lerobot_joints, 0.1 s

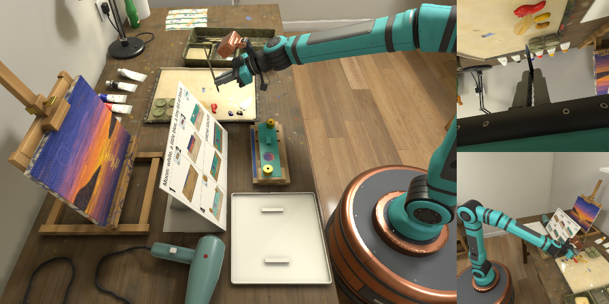R joints 43 5 112 79 25 -93, 697 -461 120, 85 -22 -47, 25 97 0, 6. Base. Camera 811 361 763, -10 -62 -78, -98 21 -4
{"j1.pos": 42.7, "j2.pos": 4.5, "j3.pos": 111.6, "j4.pos": 79.1, "j5.pos": 25.2, "j6.pos": -92.6, "grip.pos": 5, "forward.pos": 0.0, "left.pos": 0.0, "turn_left.pos": 0.0}

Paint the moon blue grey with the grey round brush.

{"j1.pos": 40.5, "j2.pos": -0.4, "j3.pos": 116.9, "j4.pos": 78.7, "j5.pos": 26.8, "j6.pos": -93.0, "grip.pos": 0, "forward.pos": 0.0, "left.pos": -0.1, "turn_left.pos": 0.0}
